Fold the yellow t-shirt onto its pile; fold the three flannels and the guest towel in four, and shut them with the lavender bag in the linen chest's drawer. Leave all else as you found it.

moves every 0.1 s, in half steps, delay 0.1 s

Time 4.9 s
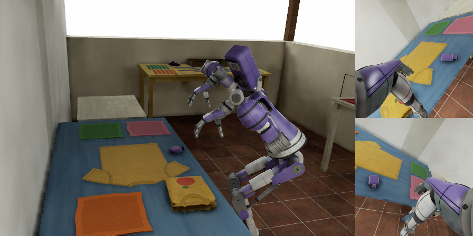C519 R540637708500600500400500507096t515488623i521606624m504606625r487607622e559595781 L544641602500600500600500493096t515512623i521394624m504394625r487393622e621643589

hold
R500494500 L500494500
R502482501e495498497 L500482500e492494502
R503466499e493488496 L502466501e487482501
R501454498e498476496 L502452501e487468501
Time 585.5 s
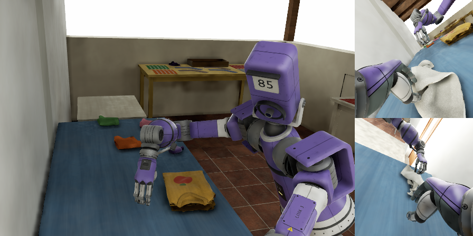C519 R479659492500600500482500402032t515523624i521570626m504570625r488571621e510630581 L471679417479589541540546421030t515476625i521431626m504430625r487430621e557633392

hold
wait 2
L500502500
L500506500502500501500
L500508500
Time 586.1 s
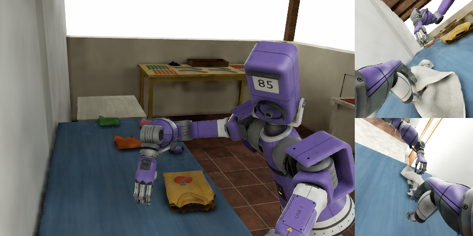C519 R479659492500600500482500402032t515523624i521570626m504570625r488571621e510630581 L471679417479588542540547421030t515476625i521431626m504430625r487430621e557633393

L500506500502502501500
L500506500
L500506500502500501500
L502504501e503514502
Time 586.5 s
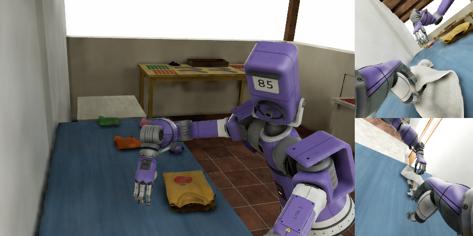C519 R479659492500600500482500402032t515523624i521570626m504570625r488571621e510630581 L471681417478588543539548422030t515476625i521431626m504430625r487430621e556634394

L502502504503500499500
L502502508
L502500511502500501500
L504500515
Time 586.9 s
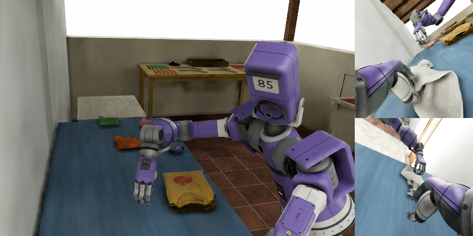C519 R479659492500600500482500402032t515523624i521570626m504570625r488571621e510630581 L472681419478587544539549422030t515476625i521431626m504430625r487430621e557636394

L503500517
L502500518
L502500516502500501500
L502500511
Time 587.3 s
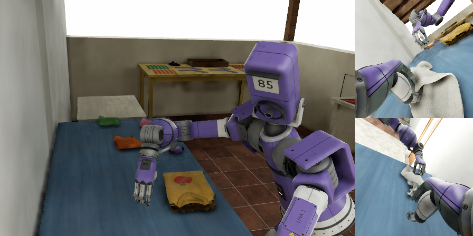C519 R479659492500600500482500402032t515523624i521570626m504570625r488571621e510630581 L472681422478587545539550422030t515476625i521431626m504430625r487430621e559637393

L501500506
hold
hold
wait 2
L499500504493508496500
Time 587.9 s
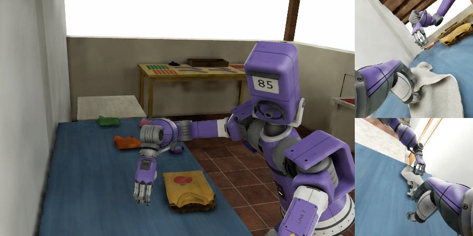C519 R479659492500600500482500402032t515523624i521570626m504570625r488571621e510630581 L472681423477586545539550423030t515476625i521431626m504430625r487430621e560637393

L501502510486516493500
L499502512481520492500
L501502510481520492500
L502500508487514494500
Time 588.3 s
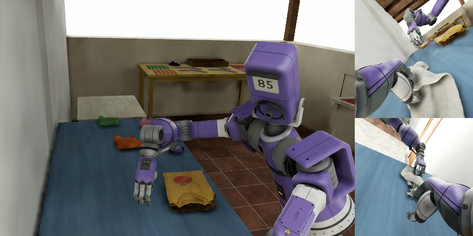C519 R479659492500600500482500402032t515523624i521570626m504570625r488571621e510630581 L473681424485591539533542415030t515476625i521431626m504430625r487430621e555635395

L501502506491510496500t500498500i500502500m500502500r500502500
L502504501492504497500t500491498i500506499r500506500
Lt501481495i500511497m500504499
L502502501t503473491i499516495m500507498r500505500
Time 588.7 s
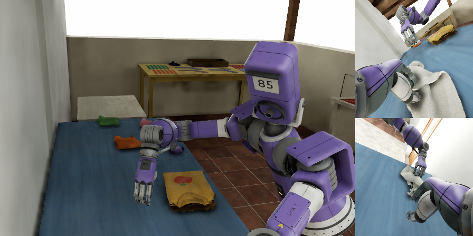C519 R479659492500600500482500402032t515523624i521570626m504570625r488571621e510630581 L473682425491594532528534410023t515471624i521434625m504432625r487434621e552632397

L500502500498500499500t502478492i499513496m500507498
L500504500m500506498r500503500
Lt502486494i500511496m500504499r500503500
L502502501497500501500i500512496m500504499r500503500
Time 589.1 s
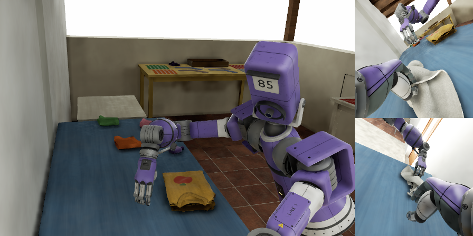C519 R479659492500600500482500402032t515523624i521570626m504570625r488571621e510630581 L473682425491595531528533410003t516457620i520440624m504439623r487438621e552632397

L500502500t502486494i500513496r500503500
L501502498t501485494m500504499
L501502498t501484493i499514495m501504499r500502500
L502502497i499514495m501504499r500502500
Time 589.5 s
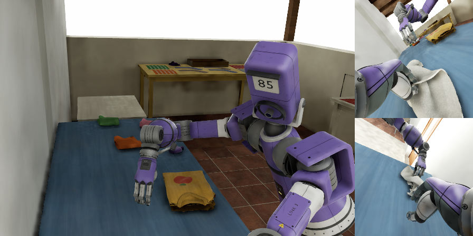C519 R479659492500600500482500402032t515523624i521570626m504570625r488571621e510630581 L474683425491595530528532409002t517457621i521440624m504441623r487441621e552632396

Lt501483493i499515495m500505499r500502500
L501502496498500499500r500502500
L501502496t502482492i500515495r500502500
L501502496i500516494m501505498r500502500
